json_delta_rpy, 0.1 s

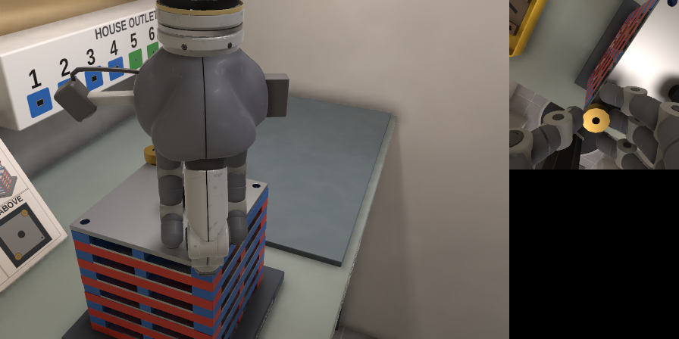R 478 292 202, 0 0 -100, 68 -73 0, 23, tips 0 -22 175, 30 14 176, 0 24 178, -30 14 175. Base. Camera 270 530 462, 47 -72 -51, -82 -57 4

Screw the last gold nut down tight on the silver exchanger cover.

{"arm": {"rotation": {"roll": -0.1, "pitch": 0.0, "yaw": -11.6}, "grip": 0.05}}
